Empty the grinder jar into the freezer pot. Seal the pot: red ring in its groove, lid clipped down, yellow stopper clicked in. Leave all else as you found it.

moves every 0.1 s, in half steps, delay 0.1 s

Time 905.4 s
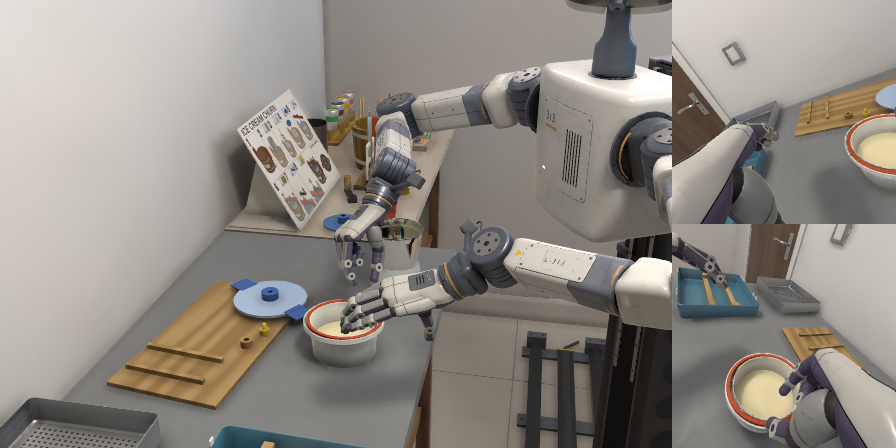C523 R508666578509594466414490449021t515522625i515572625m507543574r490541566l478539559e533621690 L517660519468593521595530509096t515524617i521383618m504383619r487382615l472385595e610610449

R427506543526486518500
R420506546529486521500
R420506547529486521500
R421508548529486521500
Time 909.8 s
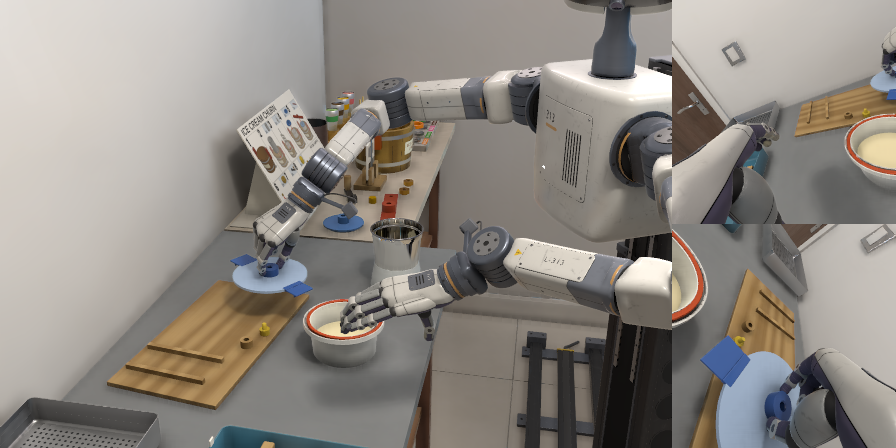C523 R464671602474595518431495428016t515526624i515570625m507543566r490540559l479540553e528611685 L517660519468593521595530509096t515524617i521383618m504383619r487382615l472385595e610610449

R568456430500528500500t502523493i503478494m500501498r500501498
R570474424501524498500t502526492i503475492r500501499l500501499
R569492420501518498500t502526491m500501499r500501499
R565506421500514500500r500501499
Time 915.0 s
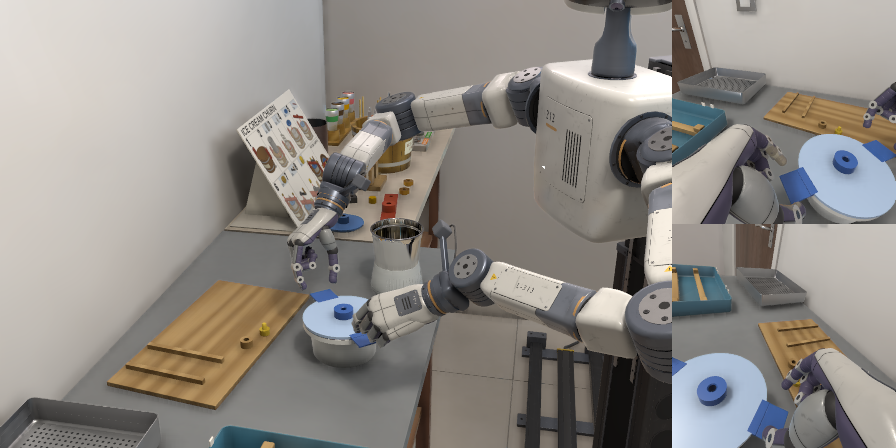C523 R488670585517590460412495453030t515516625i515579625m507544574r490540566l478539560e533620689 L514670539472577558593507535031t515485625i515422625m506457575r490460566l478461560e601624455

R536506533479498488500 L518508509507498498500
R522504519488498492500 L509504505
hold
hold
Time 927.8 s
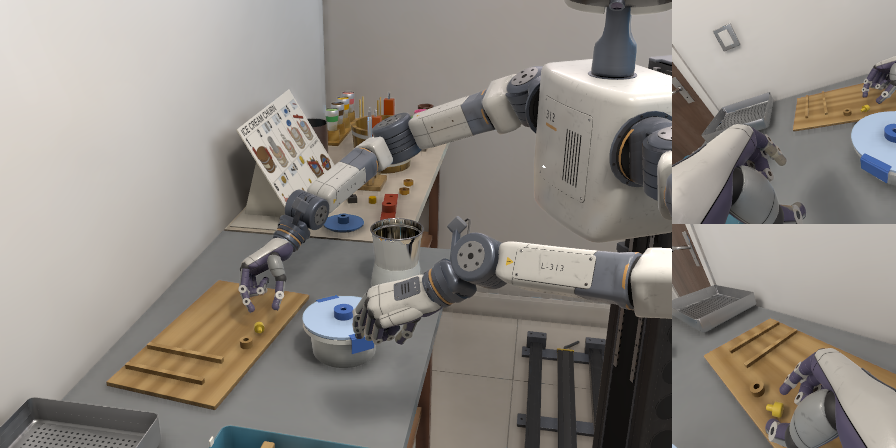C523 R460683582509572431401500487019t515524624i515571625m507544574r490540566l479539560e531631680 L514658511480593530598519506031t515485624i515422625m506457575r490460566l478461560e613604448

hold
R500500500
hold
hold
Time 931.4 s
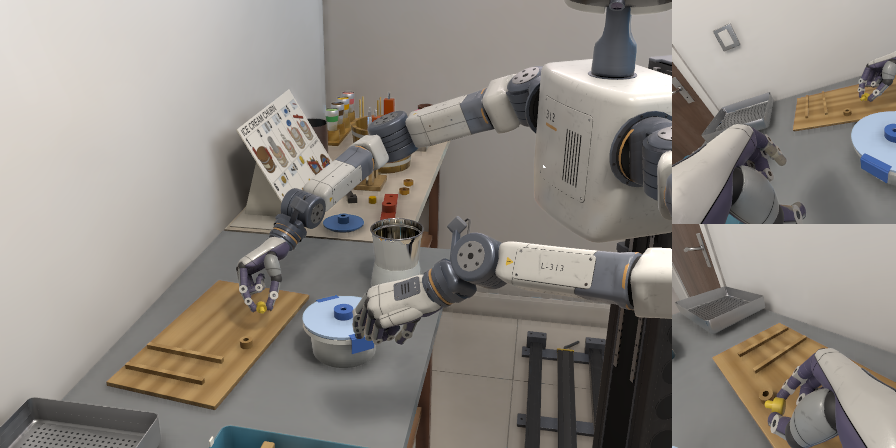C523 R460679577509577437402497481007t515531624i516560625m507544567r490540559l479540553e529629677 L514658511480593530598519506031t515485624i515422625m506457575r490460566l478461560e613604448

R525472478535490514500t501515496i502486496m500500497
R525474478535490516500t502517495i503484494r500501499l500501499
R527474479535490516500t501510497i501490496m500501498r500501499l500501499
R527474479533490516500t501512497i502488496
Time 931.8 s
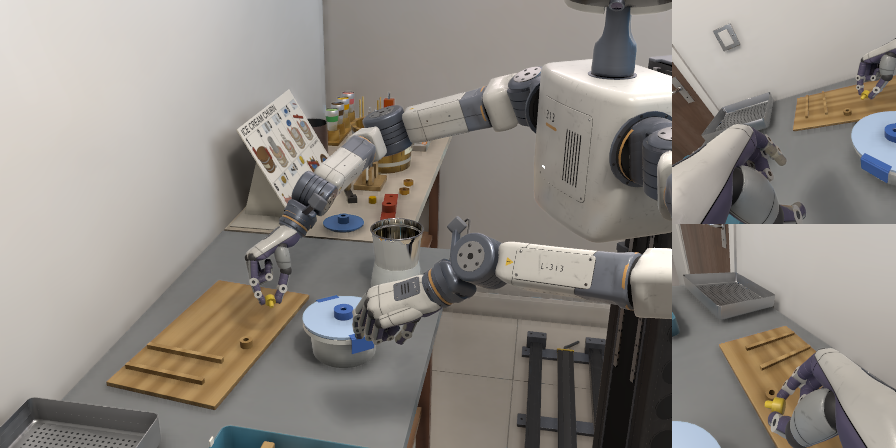C523 R465674574504591458404491473006t515531624i516560625m507544563r490541557l479541552e526624675 L514658511480593530598519506031t515485624i515422625m506457575r490460566l478461560e613604448

R527474479533490514500t501510497i501490497r500501499l500501499
R526476481533490514500t501512496i502488496r500501499
R527474479535490514500t501509497i501491497
R527476479535490514500t501508498r499502499
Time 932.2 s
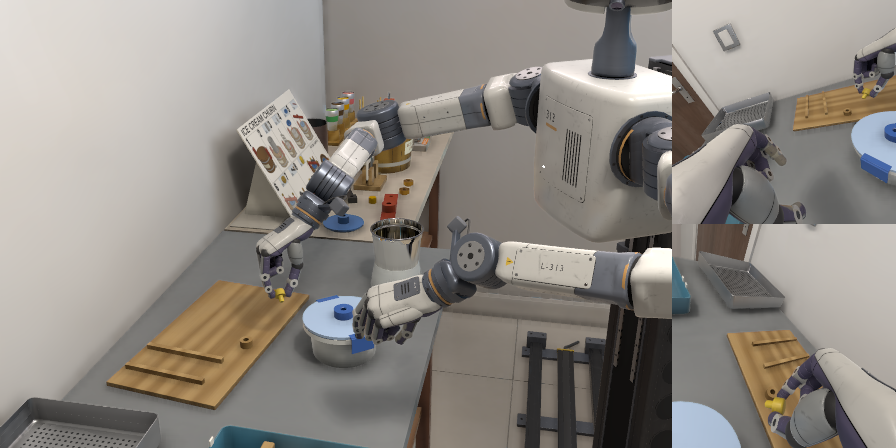C523 R470669571495598481407488464007t515531624i515561625m507545562r490542556l478542551e522620669 L514658511480593530598519506031t515485624i515422625m506457575r490460566l478461560e613604448

R528476477535490516500t501510498i501490497
R527476479533490516500t501509498i501491497e480466455
R527476479533490514500
R529478479535492514500t501510497i501490497
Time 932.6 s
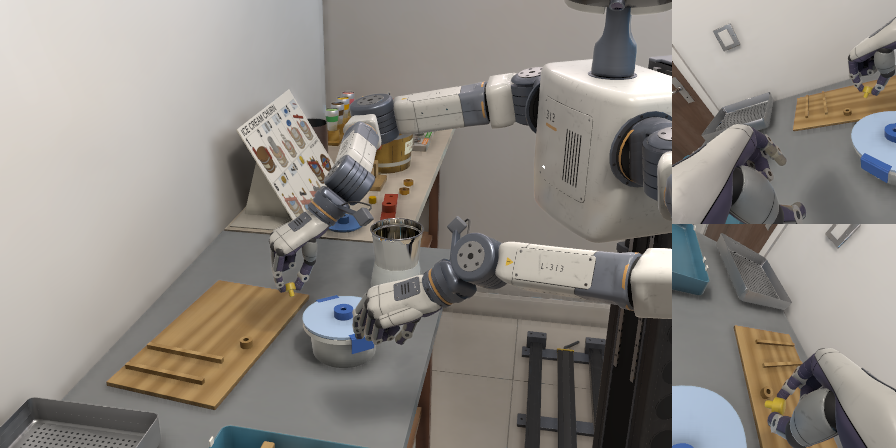C523 R475664567484599505412488455007t515531624i515561625m507545562r490543555l478542551e517614660 L514658511480593530598519506031t515485624i515422625m506457575r490460566l478461560e613604448

R531482480535492514500t501509497i501491497
R535486481533490516500
R539494482533490514500
R544504484535490514500
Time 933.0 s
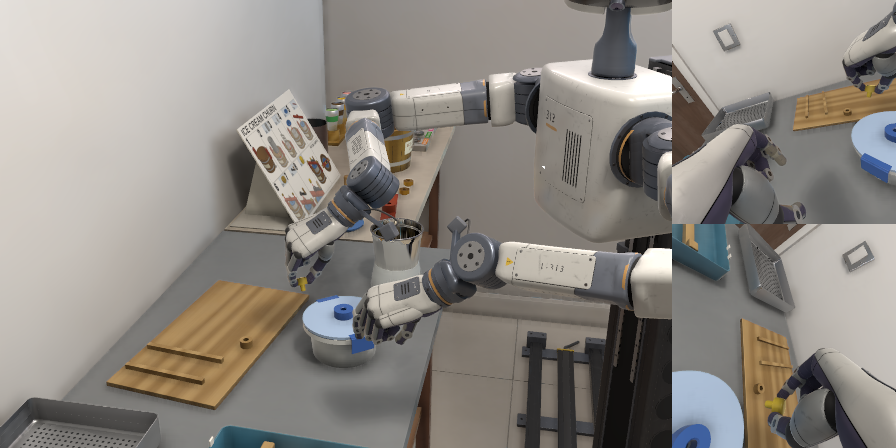C523 R482660564472592527416491446007t515531624i516560625m507545562r490543555l478542551e515608649 L514658511480593530598519506031t515485624i515422625m506457575r490460566l478461560e613604448

R548512487533490516500t501510497i501490497
R556522487533490516500t501509498i501491498e499492437
R559528490533492514500e502482430
R556526493532492513500e504480428
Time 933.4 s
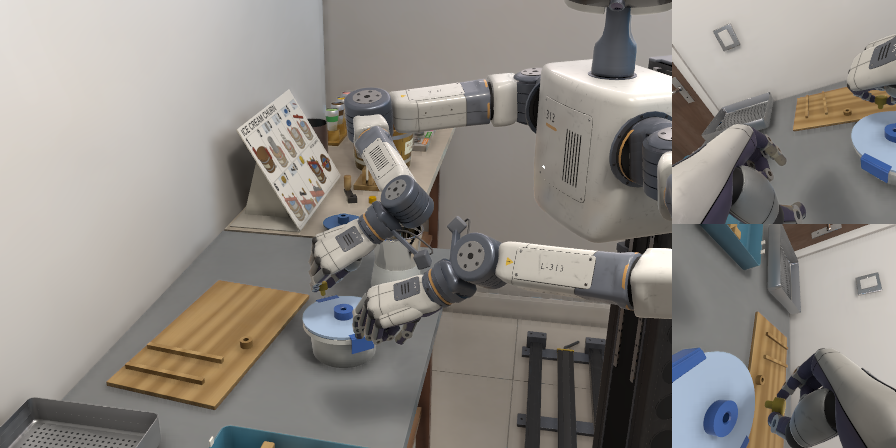C523 R492663562460580545421495439007t515531624i515561626m507545562r490543555l478542551e514605637 L514658511480593530598519506031t515485624i515422625m506457575r490460566l478461560e613604448

R543522494526494512500t502511497i502489496e506494443 Le498492499
R528516496517496507500t502513496i503486495
Rt501511497i502489496
Rt501509497i501492497
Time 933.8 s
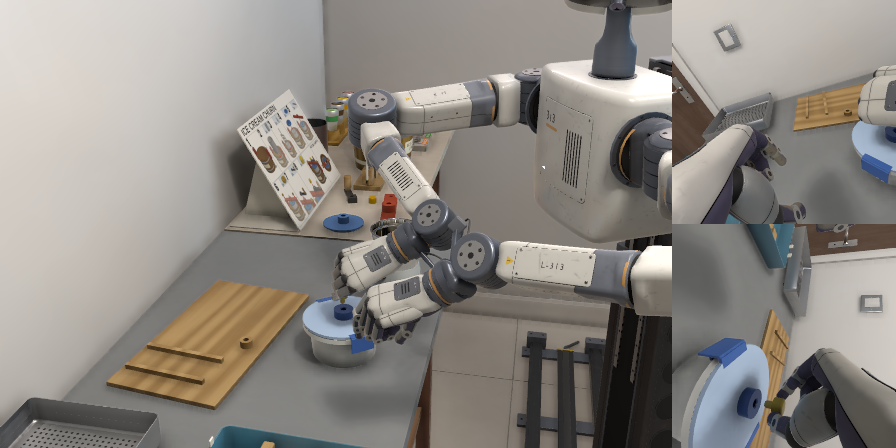C523 R499666561453568555424500435007t516531624i516560625m507545562r490543555l478542551e515603625 L514657511480593530598519506031t515485624i515422625m506457575r490460566l478461560e613603448

R499500502
hold
Rt500509498
R502508501503500503500
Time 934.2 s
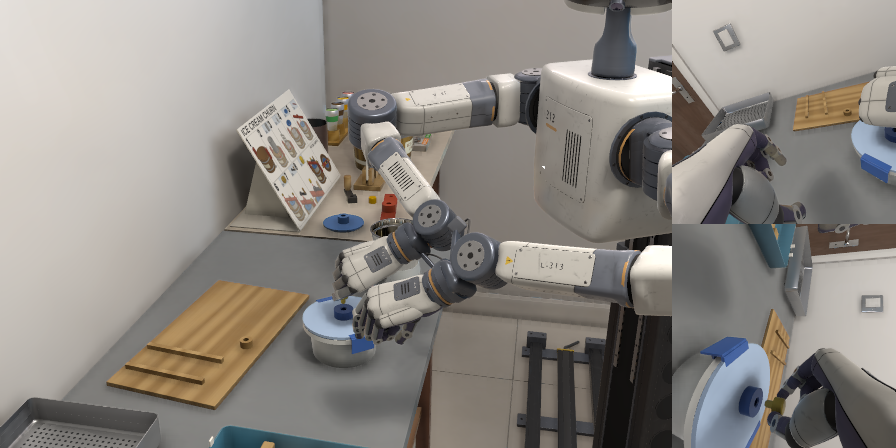C523 R499666562453569555424500435007t516531624i516561625m507545562r490543555l478542551e515604625 L514658511480593530598519506031t515485624i515422625m506457575r490460566l478461560e613603448

R501516502507500506500e504496480
R501520502507500506500e504492478
R500516500e503488484
R500516500
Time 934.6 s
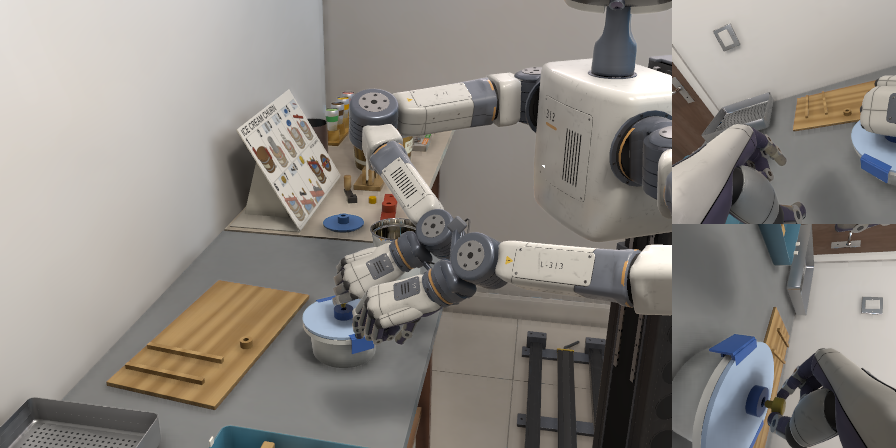C523 R500669562451565558424500435007t516531624i516561625m507545562r490543555l478542551e516603622 L514658511480593530598519506031t515485624i515422625m506457575r490460566l478461560e613603448

R500514500
hold
hold
hold
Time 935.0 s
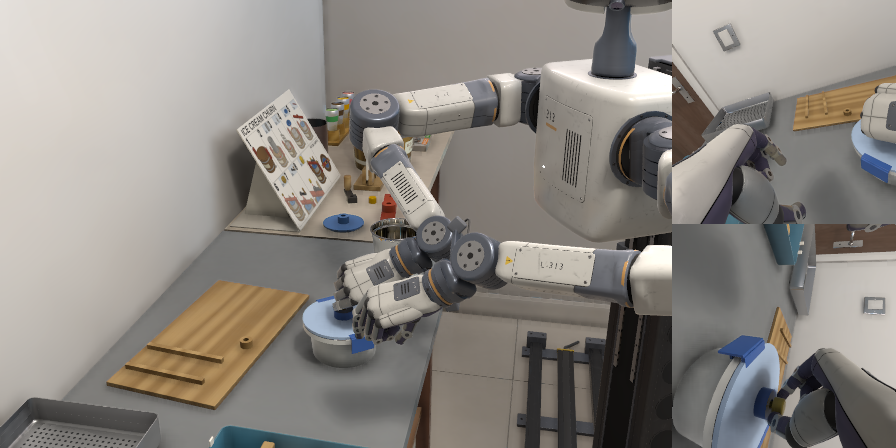C523 R500671562451565558424500435007t516531624i516561625m507545562r490543555l478542551e516603620 L514658511480593530598519506031t515485624i515422625m506457575r490460566l478461560e613603448

Rt501507498i501493498
Rt500502499i500498499
R499498502t500499500i500501500
R499494502498500499500t500497500i500503500
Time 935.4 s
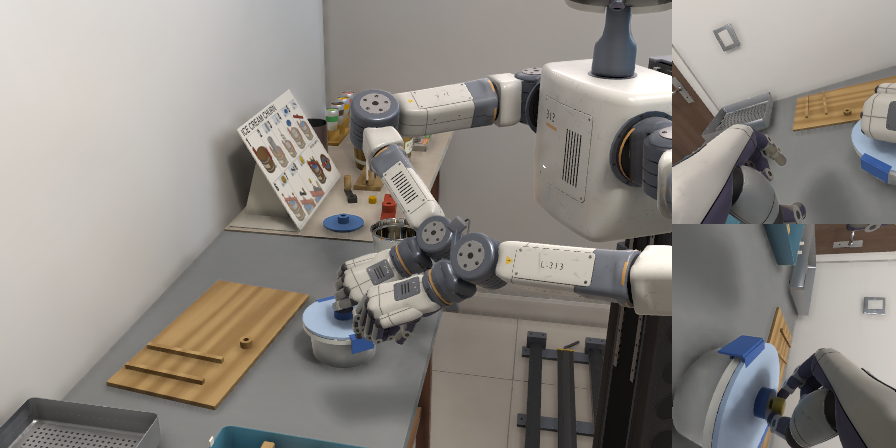C523 R500671562451565558424500435008t516530624i516561625m507545562r490543555l478542551e516603620 L514658511480593530598519506031t515485624i515422625m506457575r490460566l478461560e613603448

R501480502493500494500t500495500i500505500
R503466503485500487500t500494500i500507500m500499505r500498504l500498504
R509468511478500481500t499497500m500499506l500499503
R515482519475500478500m499500506r500498507l501498505
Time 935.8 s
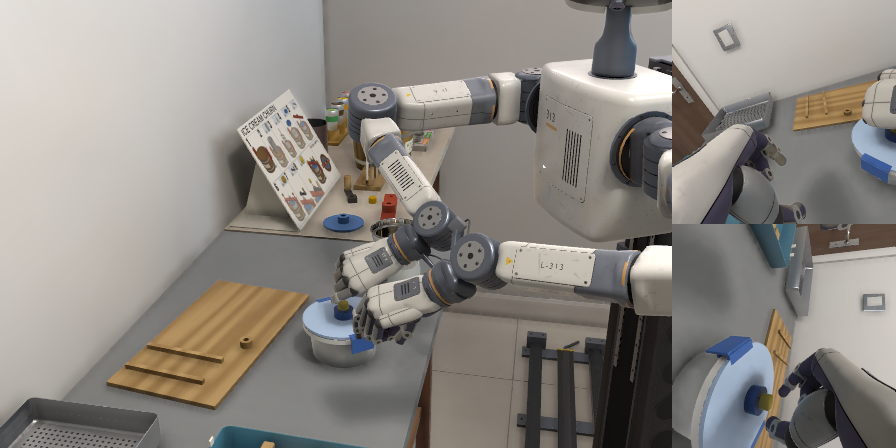C523 R500667563455572553424500435016t516525624i516568625m507544565r490542558l478541553e515601624 L514658511480593530598519506031t515485624i515422625m506457575r490460566l478461560e613603448

R515498519476500481500m499500506r500499504l501500503
R513510514482500484500i499500500m500499505l500500503
R507520506m500500502r500500502l500500502
R502526501m500500502
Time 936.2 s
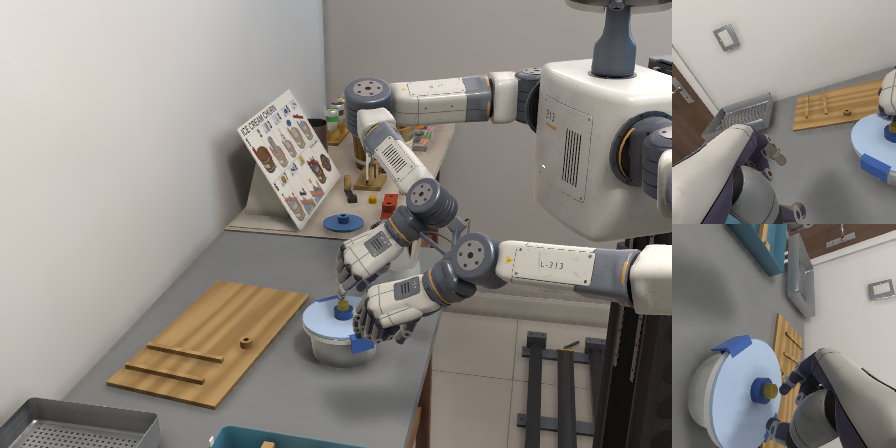C523 R504667566465584541424500435017t515525624i515570625m506544572r490541563l478540557e514600636 L514658511480593530598519506031t515485624i515422625m506457575r490460566l478461560e613603448

R501528498r500500502l501500501
R502532501r500500502l501500501
R501540502i501501501m500500501
R501546502l500499501
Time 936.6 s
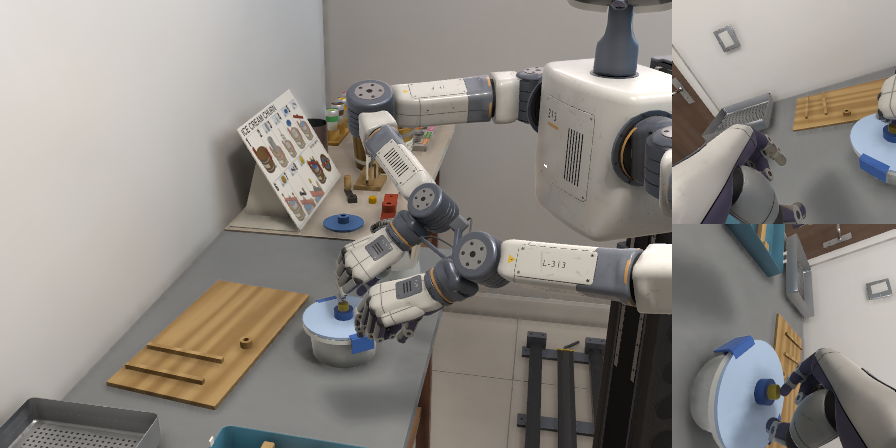C523 R503669565462583540423496436016t515525624i515569624m506544573r490541565l479540559e514602636 L515657512480593530598520506031t515485624i515422625m506457575r490460566l478461560e613603448

R503546503
R503544503
R501534502i501502502
R501520502
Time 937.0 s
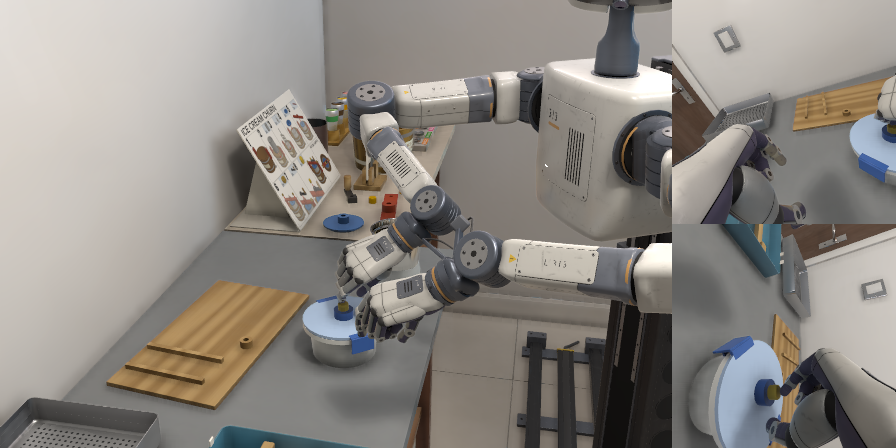C523 R503669565461583540423494436016t515525624i514568624m506543574r490541566l478539559e514603636 L515657512480593530598520506031t515485624i515422625m506457575r490460566l478461560e613603448

R501506502
R499492502
R499482502i502501501e499494510
R500476500e499494510
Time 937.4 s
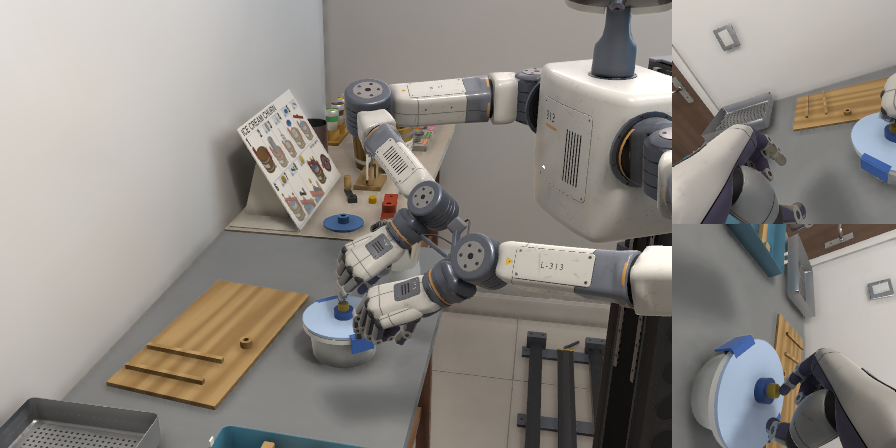C523 R504668565464584541424499435017t515525624i515570626m506543574r490541566l478539559e514601637 L514658511480593530598519506031t515485624i515422625m506457575r490460566l478461560e613603448

R502484501i500499499e499490504 Le500500500
R500492500i499499499
hold
hold
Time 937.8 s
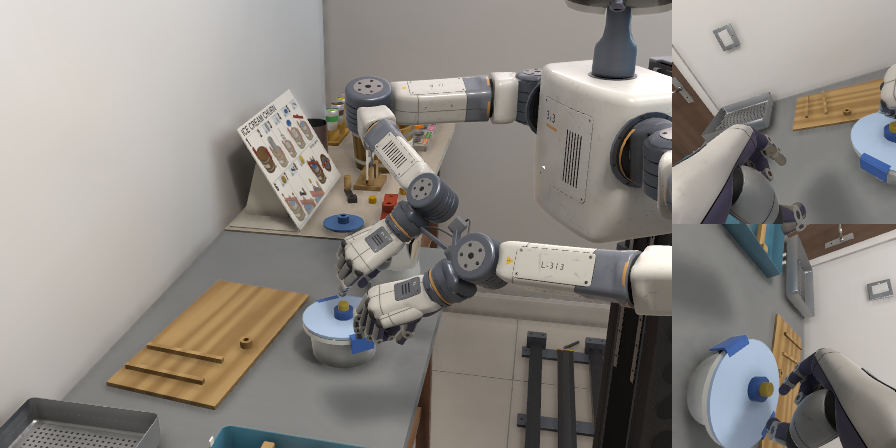C523 R504665566465584541424500435017t515525624i516569626m506544574r490541566l478539559e513600637 L514658511480593530598519506031t515485624i515422625m506457575r490460566l478461560e613603448

hold
R506484495495500496500t500488501i499512500
R510466488490500493500t500480501i500520500
R516444480485500487500t500482500
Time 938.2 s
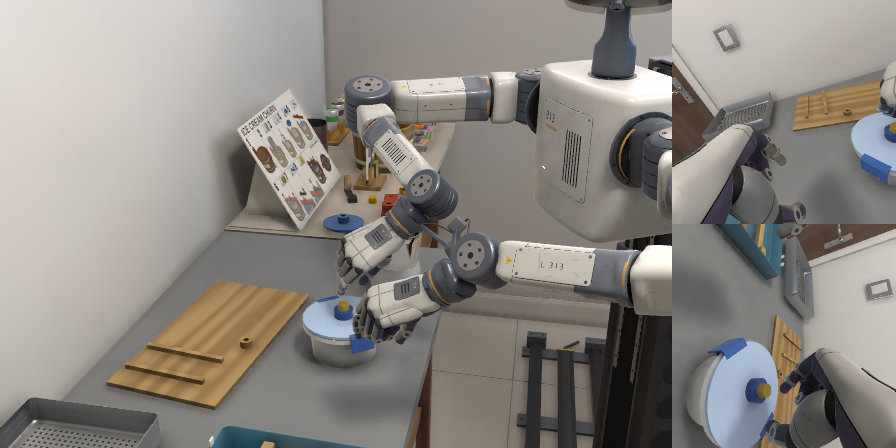C523 R504663565466585539424500435027t515518625i515577626m506544574r490541566l478539559e513599638 L514658511480593530598519506031t515485624i515422625m506457575r490460566l478461560e613603448

R519432476484500485500
R519438478485500487500
R513458485488500490500
R506478493493500494500
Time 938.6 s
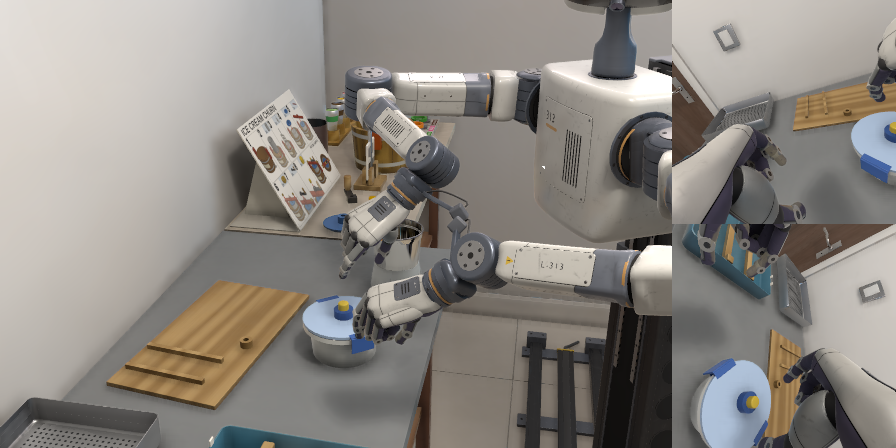C523 R509651560474592530424500435047t515504624i515589626m506544574r490541566l478539559e514594640 L514658511480593530598519506031t515485624i515422625m506457575r490460566l478461560e613603448

hold
hold
hold
hold
